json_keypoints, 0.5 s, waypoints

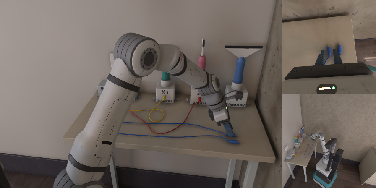R 613 -257 31, 18 -42 -89, -93 -38 0, 28. Base. Camera -194 -415 648, 70 51 -49, 56 -83 -6
{"arm": {"points": [591.9, -206.2, 137.3, 635.1, -247.9, 30.7, 591.0, -265.8, 30.5]}, "base": [0.0, 0.0, 0.000]}

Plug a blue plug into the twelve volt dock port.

{"arm": {"points": [592.1, -206.6, 123.0, 635.4, -248.2, 16.5, 591.4, -266.2, 16.2]}, "base": [0.2, 0.0, 0.000]}
